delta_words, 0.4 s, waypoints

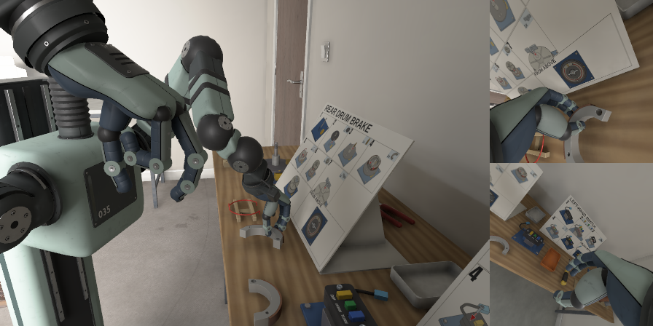R -81 112 269, -1 100 0, 99 1 -15, 39, tips 12 14 104, 20 65 105, 5 65 105, -8 34 55. L 62 384 646, -10 99 -9, -74 -14 -65, 13, tips 13 -26 104, 19 -51 105, 5 -51 105, -8 -35 48. Base. Camera 421, 0 33 94, 100 0 0

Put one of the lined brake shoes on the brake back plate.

R right 0 open 1t500499500r500500500 L left 7 up 36 away 7 tipaway 1 cw 16 close 13t502479492i498510497m499510496r500499499 B500500500
